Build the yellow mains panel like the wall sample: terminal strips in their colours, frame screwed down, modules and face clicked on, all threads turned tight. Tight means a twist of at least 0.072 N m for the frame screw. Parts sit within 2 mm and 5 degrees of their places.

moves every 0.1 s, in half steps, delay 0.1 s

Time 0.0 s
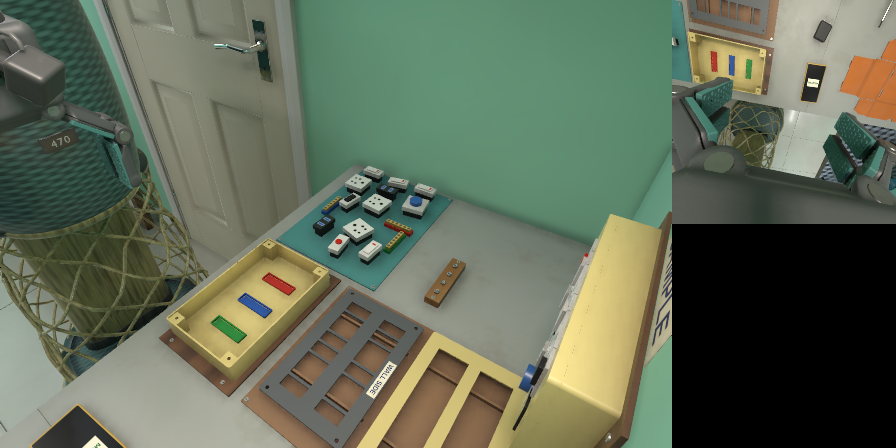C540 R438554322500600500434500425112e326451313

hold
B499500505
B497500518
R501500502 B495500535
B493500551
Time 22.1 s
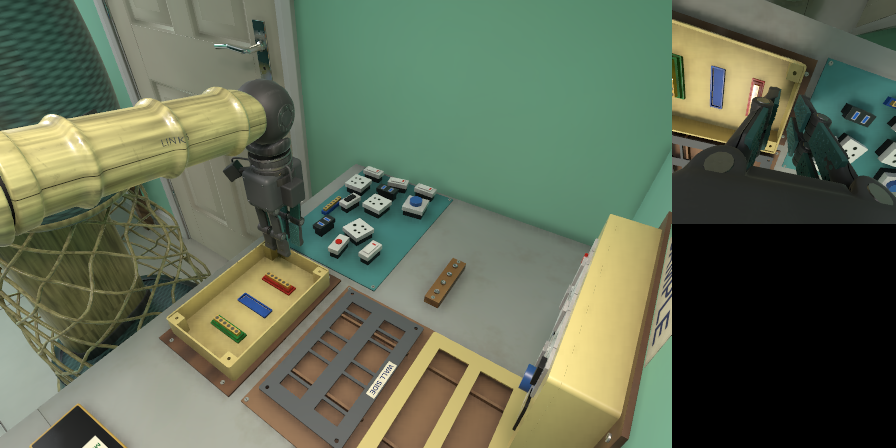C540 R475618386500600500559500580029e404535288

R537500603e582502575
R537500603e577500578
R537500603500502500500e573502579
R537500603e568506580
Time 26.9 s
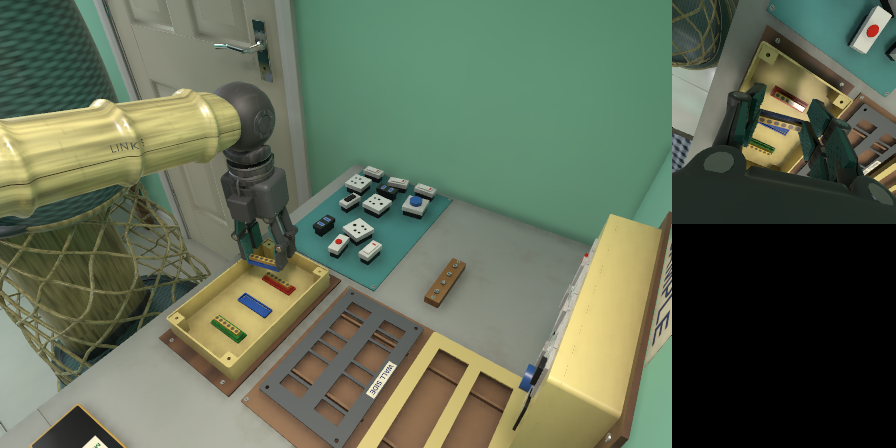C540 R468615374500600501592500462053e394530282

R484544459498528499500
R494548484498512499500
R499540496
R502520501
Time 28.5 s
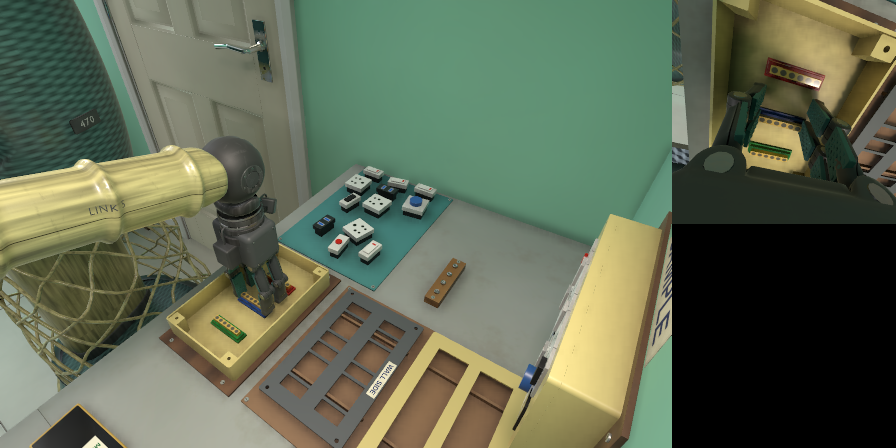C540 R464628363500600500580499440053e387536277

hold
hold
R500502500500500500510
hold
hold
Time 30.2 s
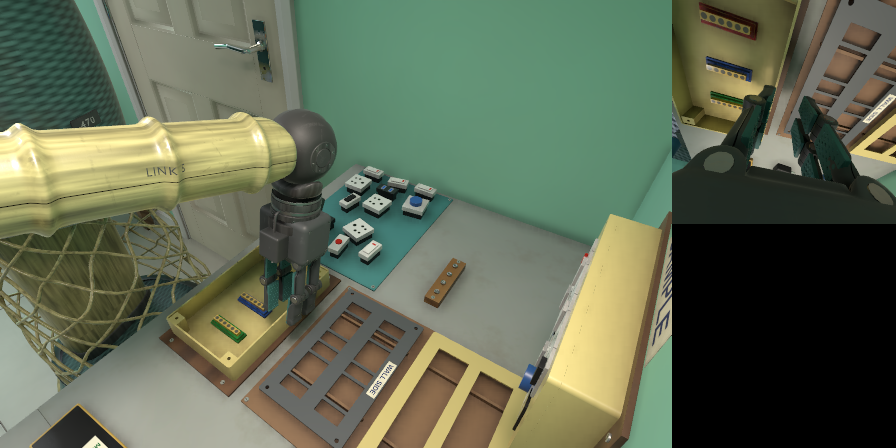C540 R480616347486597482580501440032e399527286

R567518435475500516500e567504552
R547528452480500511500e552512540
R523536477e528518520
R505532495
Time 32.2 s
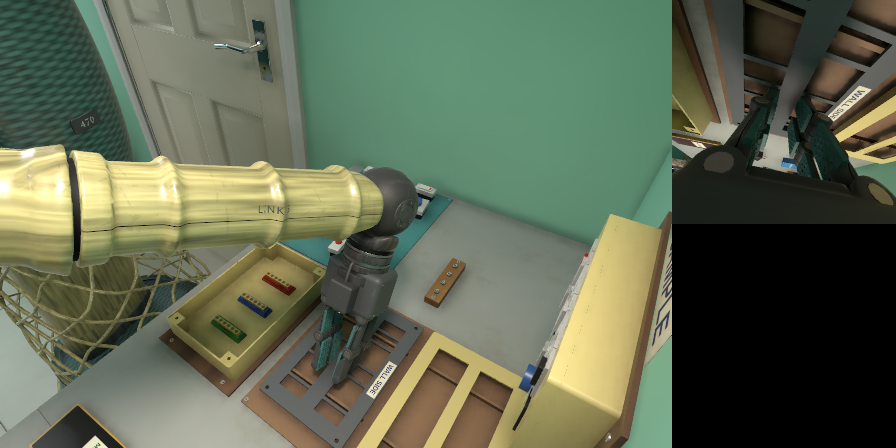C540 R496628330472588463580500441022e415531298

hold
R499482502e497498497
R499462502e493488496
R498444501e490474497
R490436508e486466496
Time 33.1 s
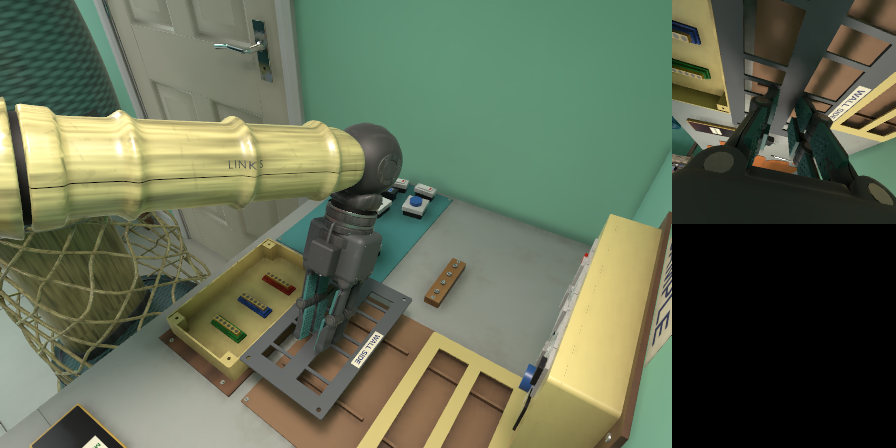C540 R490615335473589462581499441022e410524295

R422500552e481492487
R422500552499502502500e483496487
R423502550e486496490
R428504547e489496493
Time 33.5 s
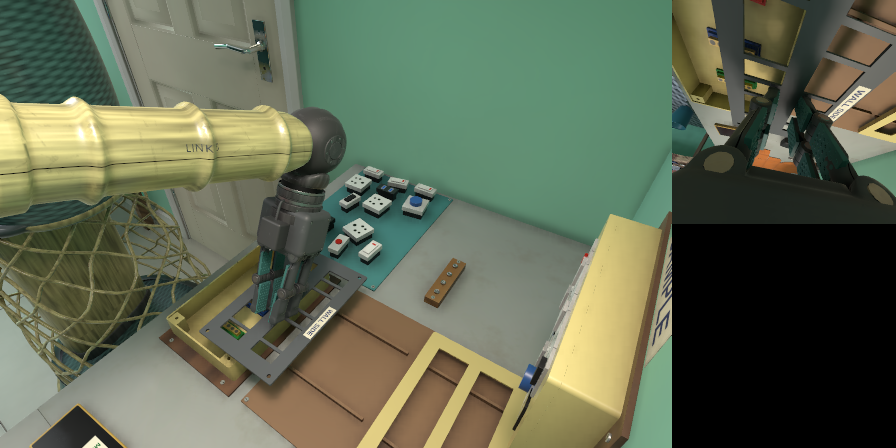C540 R475615345473588462581499441022e405522292

R450512534e497502497
R472520520e504510501
R490518508
hold
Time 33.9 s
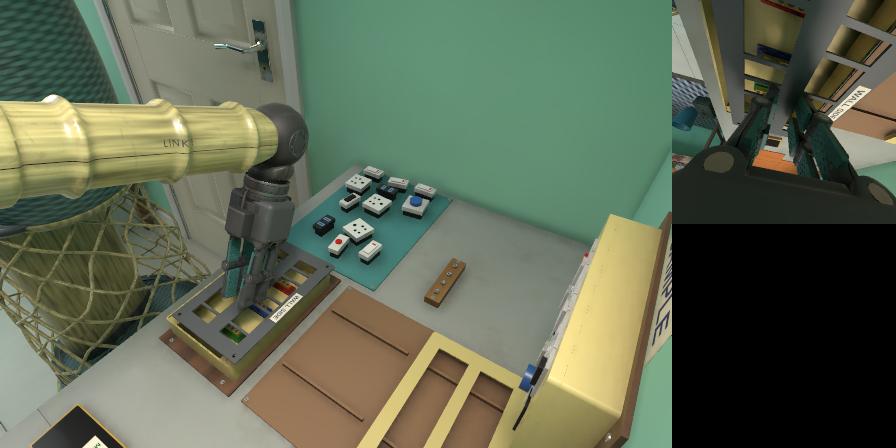C540 R462616353473588462580499440022e404522291

hold
hold
R492502508499498496500
R486506515500498494500
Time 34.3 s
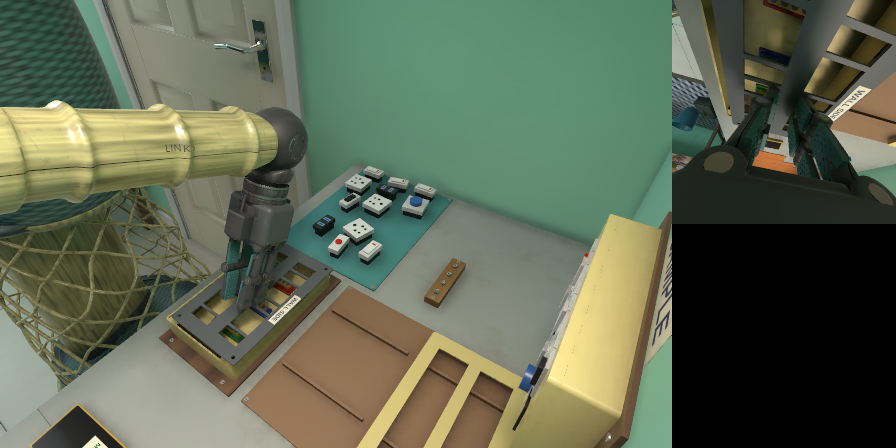C540 R462618354472588462580500440022e404523291

R486510513500500494500
R494512507
R496508501
R494502500
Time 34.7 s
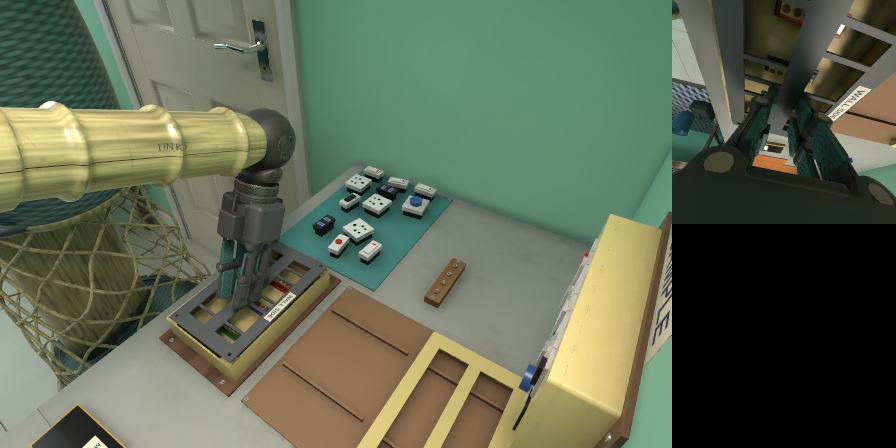C540 R459620356476589462580497441022e404523291

R492498500
R494498500
hold
R496502501
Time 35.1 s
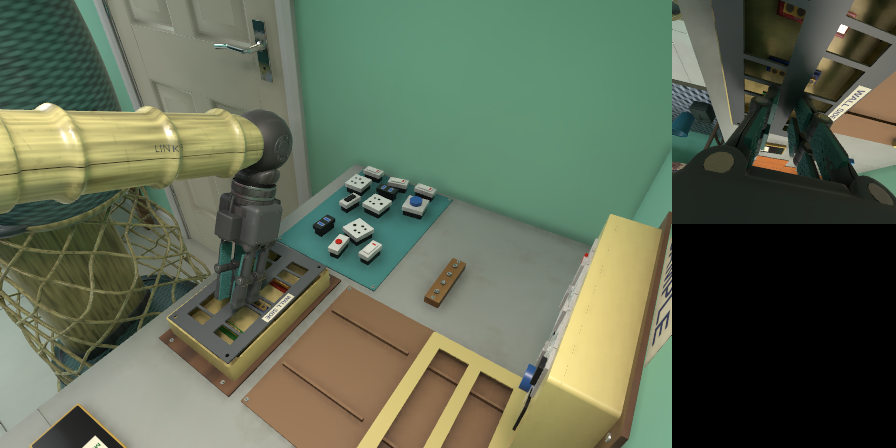C540 R458620356476589462580496441022e403522290

R496502501499500504500e502510499
R496504499500500506500e502510499
R496504499
R496504499501500504500
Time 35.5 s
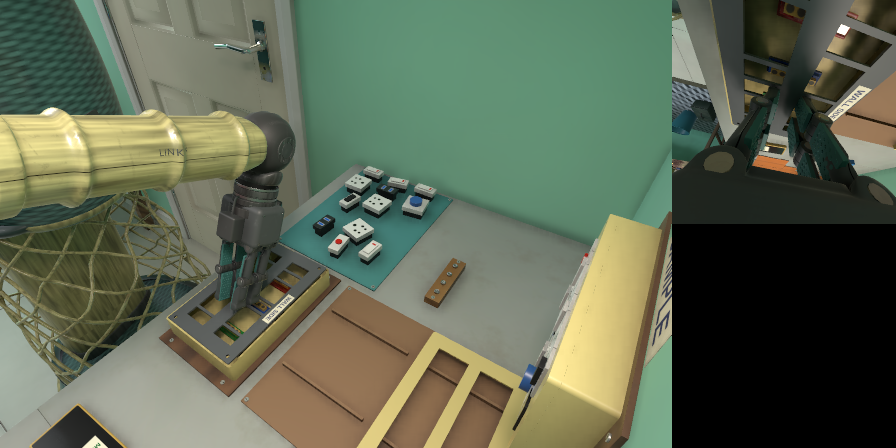C540 R459621356474589462580498441022e404524290

R496504501499500504500
hold
R498502499
R500504500
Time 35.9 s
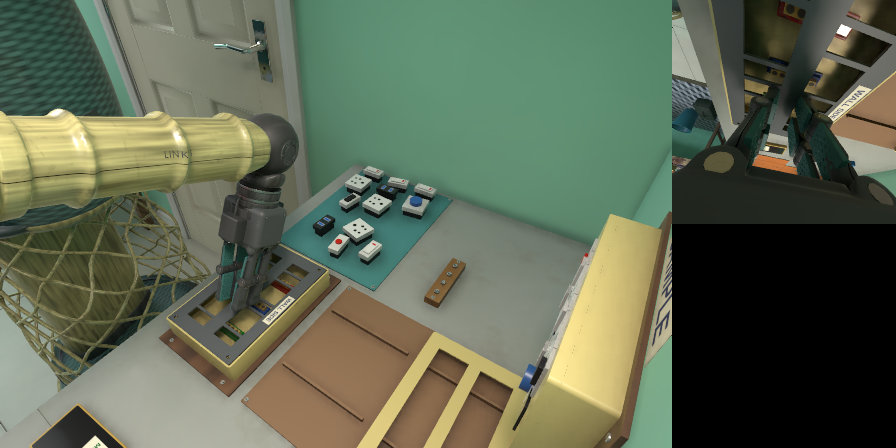C540 R459621356473589462580499441022e404524291

hold
hold
R500502500500500500510
R500502500500500500509
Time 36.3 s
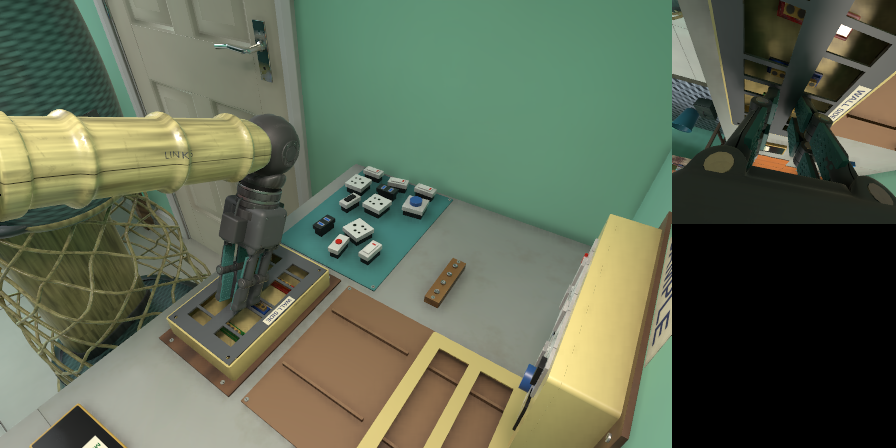C540 R459621356472588462580500441022e405524291

R500502500
hold
R500498500
R500486500
R508474502
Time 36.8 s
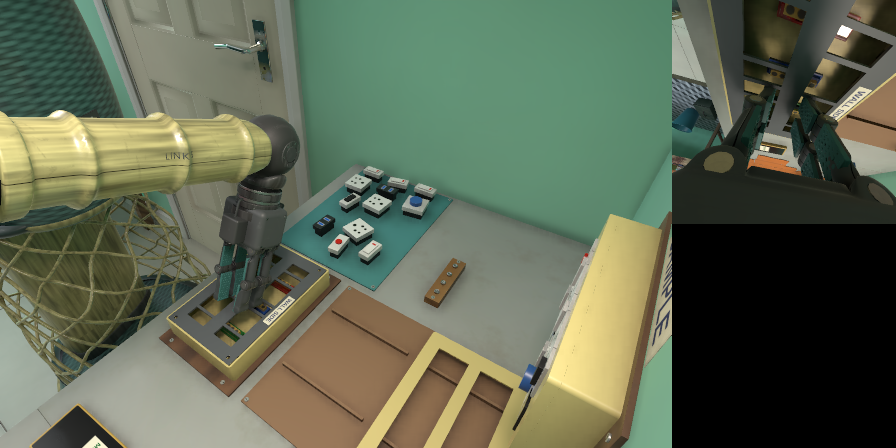C540 R459621356472588463580500441031e405524291

R536474511503500497500e510496509
R569486522508500494500e525506517
R590496526512500493500e535508526
R600498528513498491486e541512531
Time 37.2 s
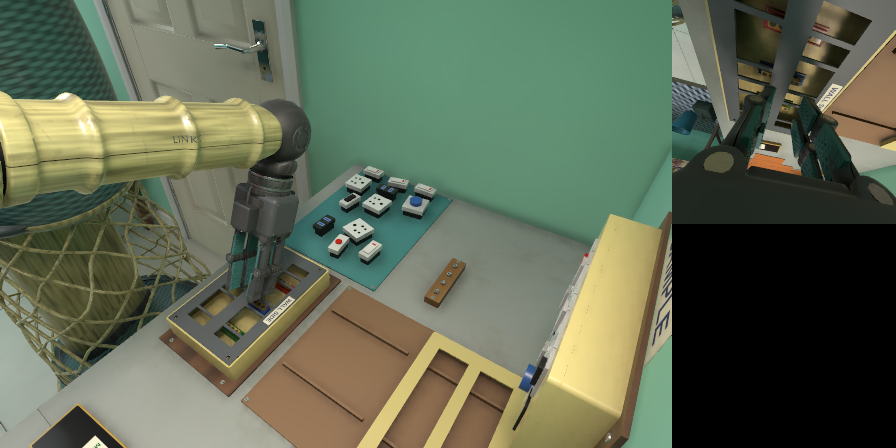C540 R464617357474590464580500441031e407523293

R602498529511500490500e541518531
R602500529513500489500e543520534
R602502529513500489500e539518533
R602500529513500489500e540520535
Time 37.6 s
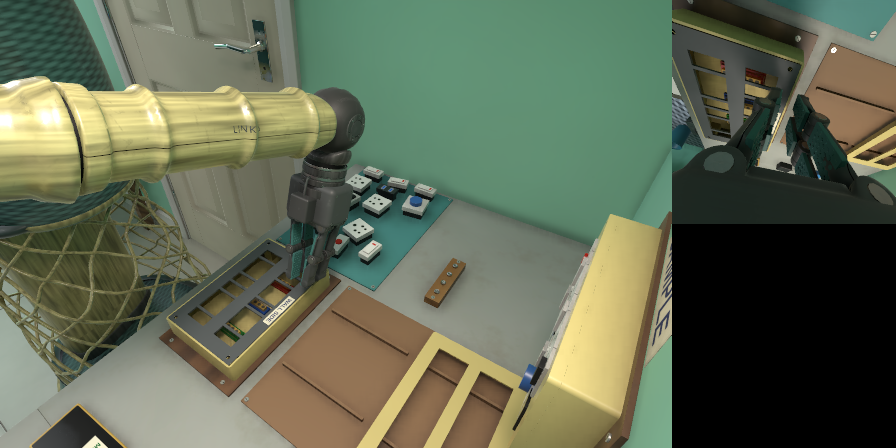C540 R488617364480594474580501440017e416526300

R600500530511498488500e540520537
R602500529511498488500e539520539
R600500528513500489500e541524542
R602500529513500489500e540526544
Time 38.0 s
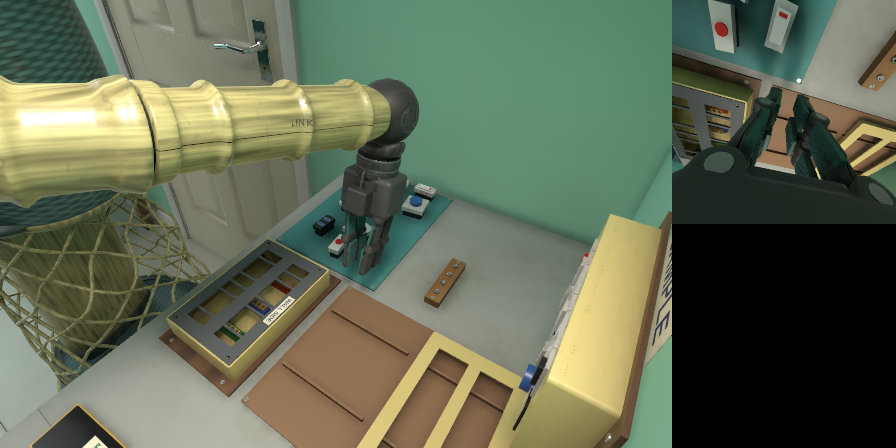C540 R507617369486597481581500441017e425531309

R602500529511500488500e541528548
R602502529511500488500e540526552
R602500529514500487500e542526554
R598502528511500488500e539526558
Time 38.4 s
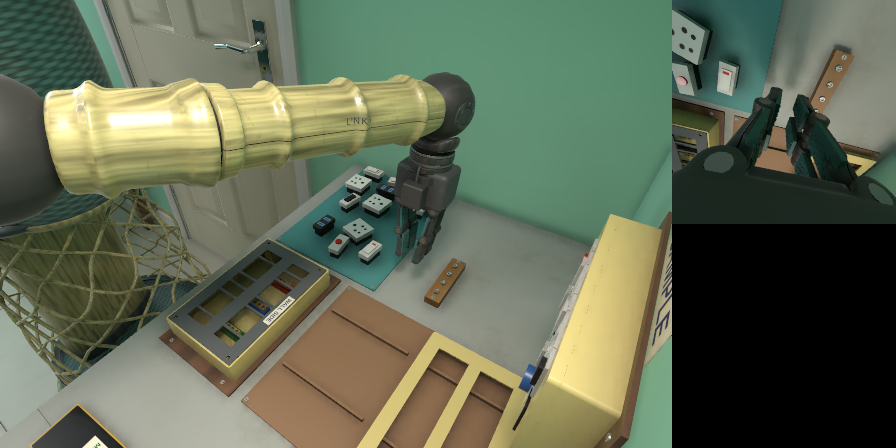C540 R532617376493599492580501440017e435537319

R583516524509500490500e534532552
R563532520508500492500e528536542
R535538509e513528522
R510534503e505524505
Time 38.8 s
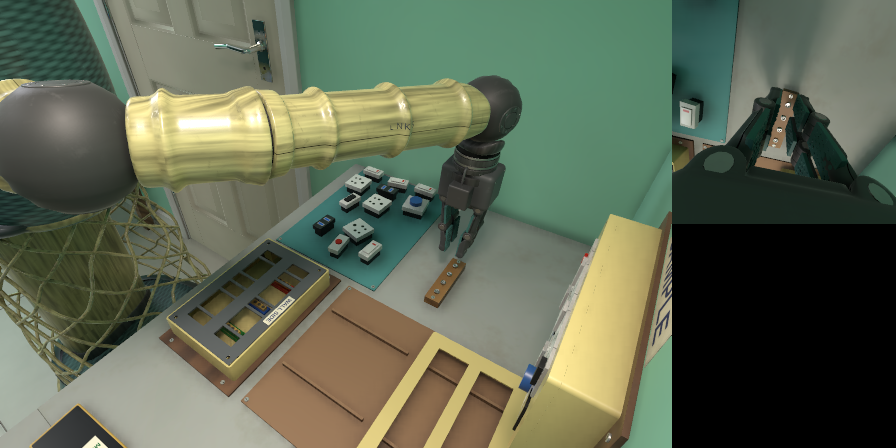C540 R550620381498600500580501440017e443543331

R500520500e499512498
hold
R500500500
hold
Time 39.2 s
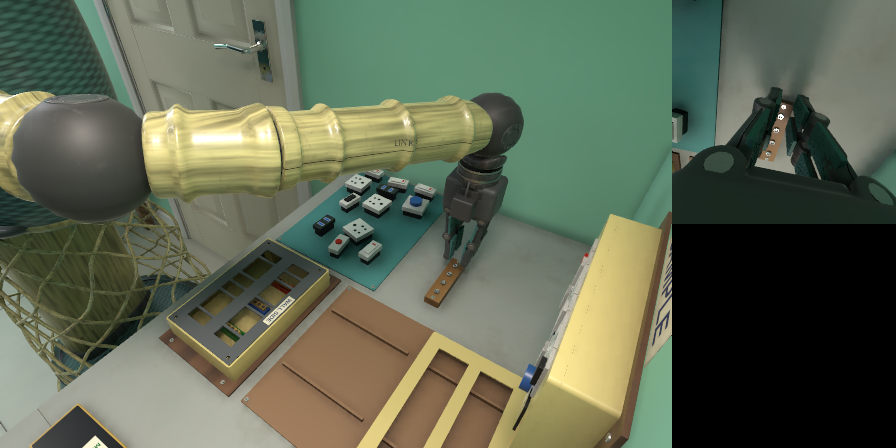C540 R551625381499600500580500440017e443546332

R500502500
R501508502
R503516503
R501520502
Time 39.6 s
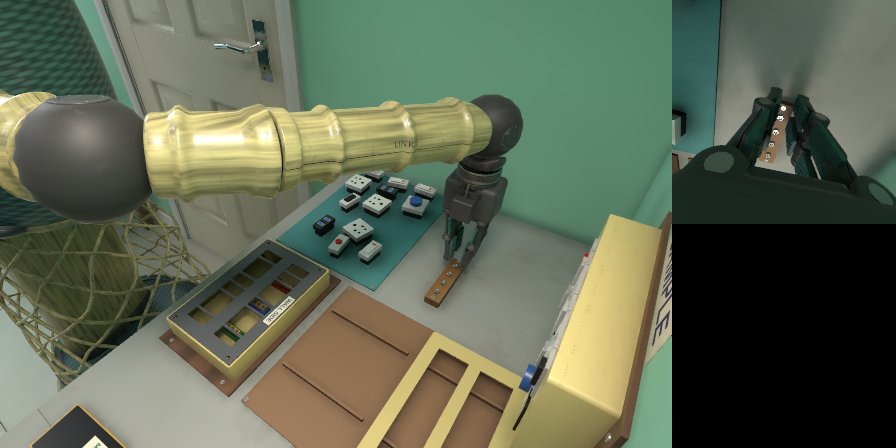C540 R551626381500600500580500440017e444547332

R499518502
R500510500
hold
hold
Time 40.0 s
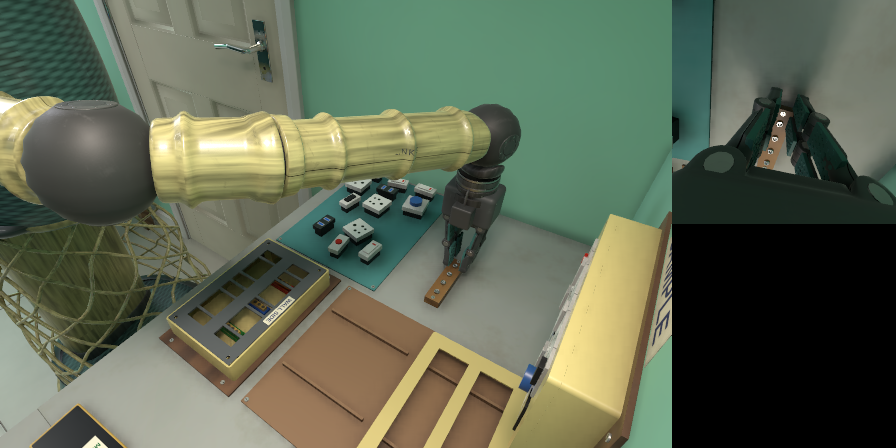C540 R552629381500600500580500440017e444548333

R499500502500500500483
hold
hold
R500500500
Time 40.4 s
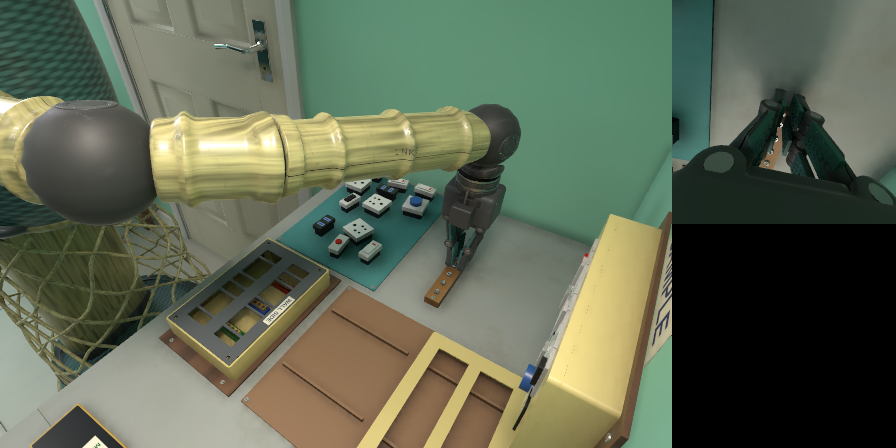C540 R552629382500600500580500440008e444548333

hold
hold
R500482500
R500464500e495486495
R494444500e492474490
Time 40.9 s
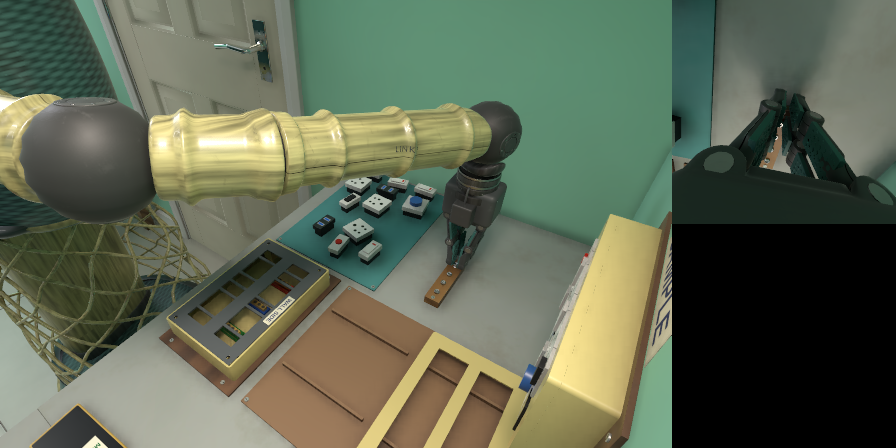C540 R552627381500600500580500440008e444547333

R486436498500494500500e488468482
R470440494500470500500
R453458492500442500500
R431478488500418500500e461484436
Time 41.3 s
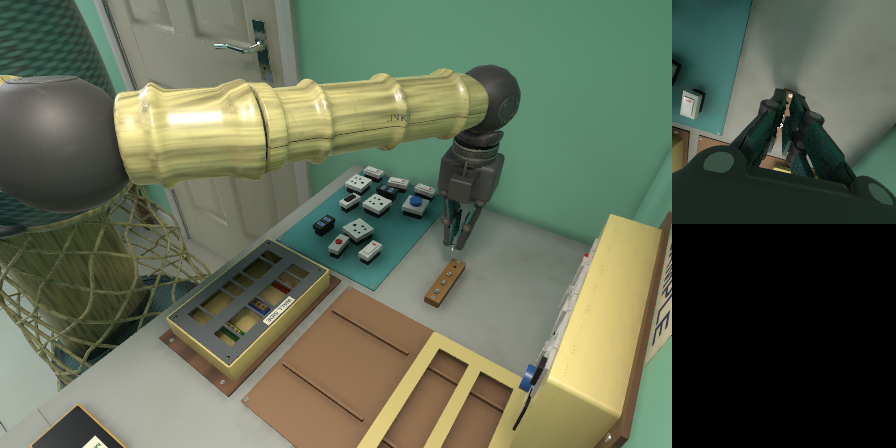C540 R547615381500600500589500453008e441541328

R415492484499402502500e451496425
R408500482499394502500e447502424
R406502482501392502500e446502428
R404502481501392504500e443500432
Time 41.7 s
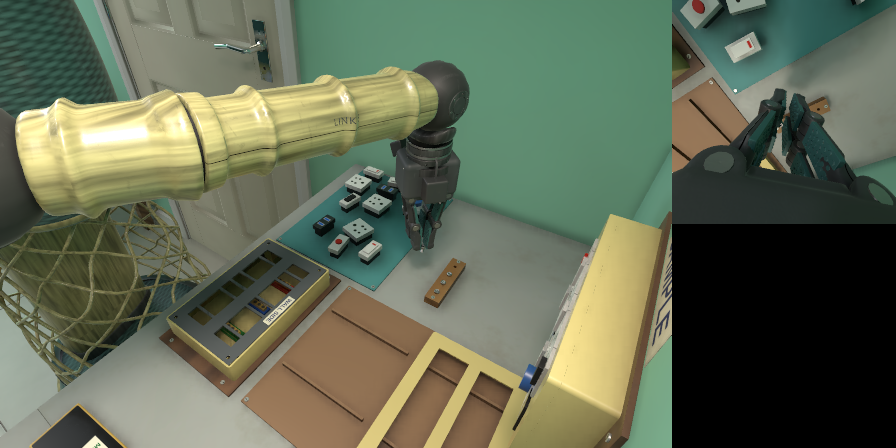C540 R531613378501600499599499515008e431538313

R404500481499392504500e442500435
R403500483499394502500e441500439
R405502484499394502500e439502441
R403502483499392502500e440506445
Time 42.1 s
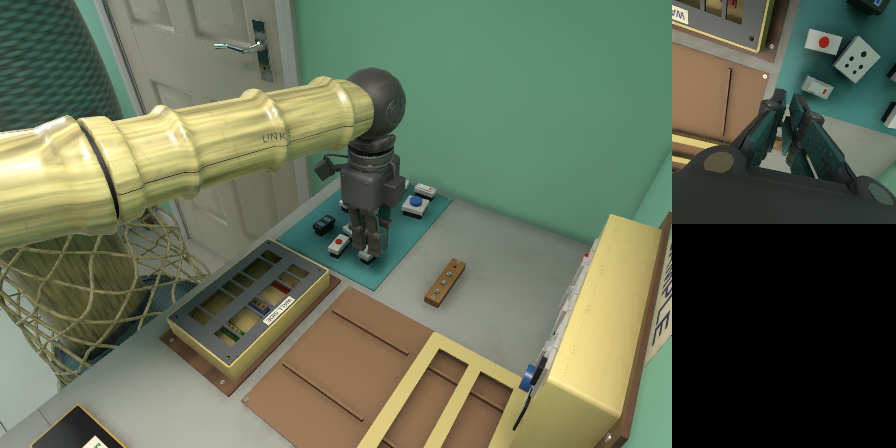C540 R508613374501600500550500587008e418538299

R405502484501392504500e437504447
R409504483501396504500e442504454
R421508486499406502500e447506459
R451522491499442502500e469516475
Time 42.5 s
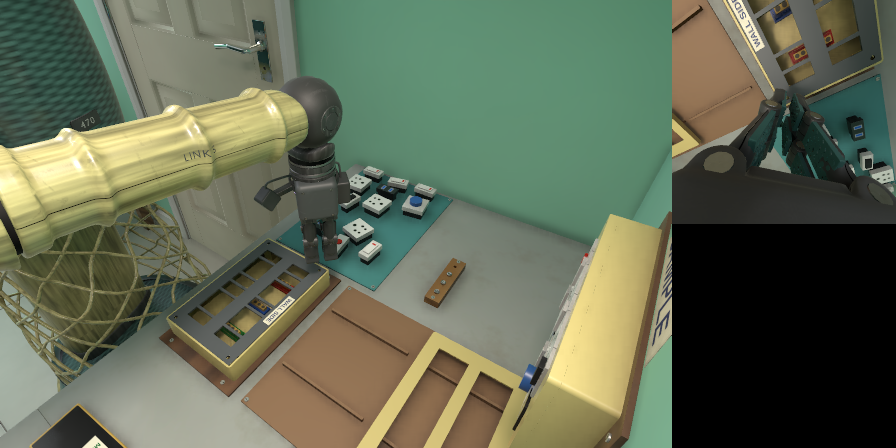C540 R490613370501600500483500599008e404539287

R480532497e492520492
R496524499
R500510500
hold
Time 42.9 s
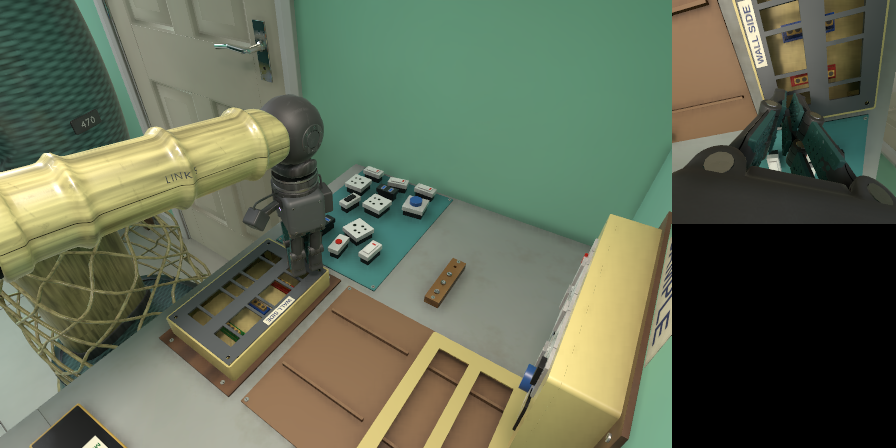C540 R484618369500600500459500591008e400542284

hold
R505502503
R507504504
R507508504
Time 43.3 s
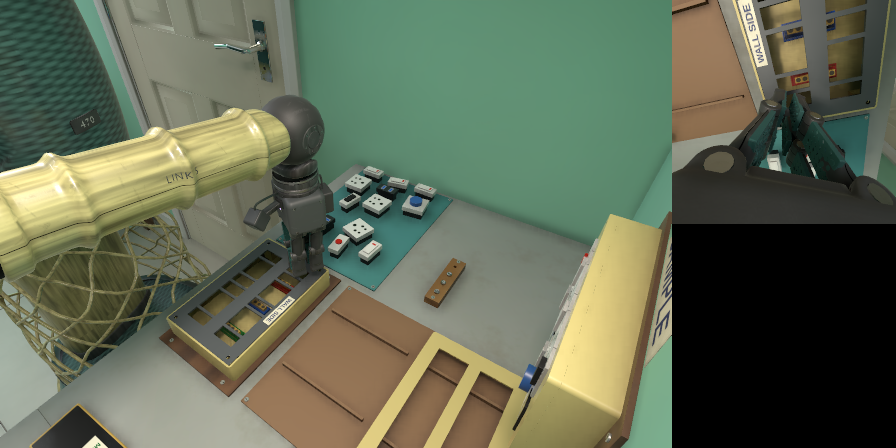C540 R484618369500600500459500591008e401542284

R504512501
R502514501
R500514500
hold
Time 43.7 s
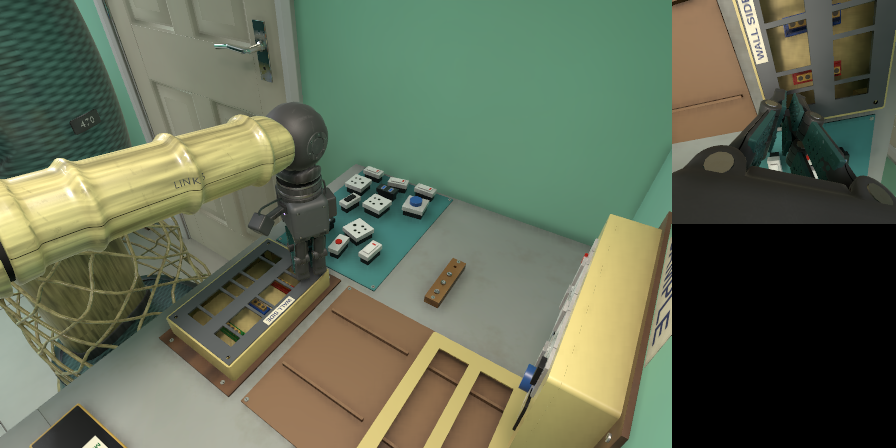C540 R485621369500600499459501591008e402543285

hold
R498504506500524500500e502508501
R497504510500552500500
R498504514500576500500e509500506
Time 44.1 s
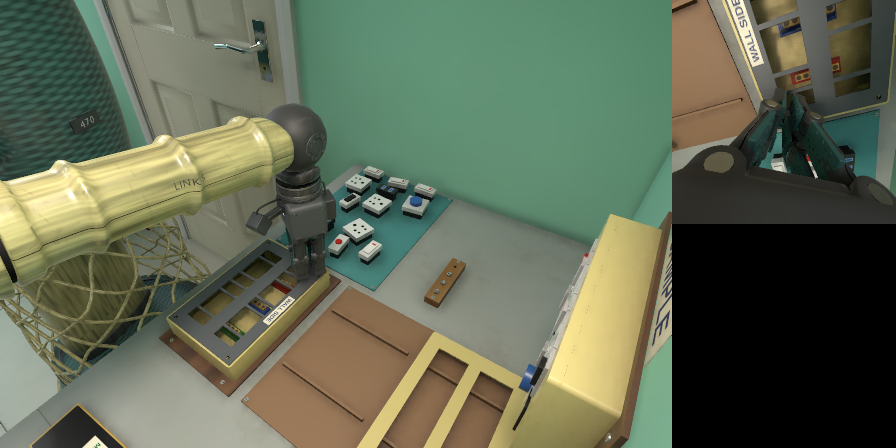C540 R485621370500600499470501596008e402543285

R500504516502590501500e509502506
R502504517502598501500e509500506
R506504516500600500500e511500507
R509504515500600500500e514502510
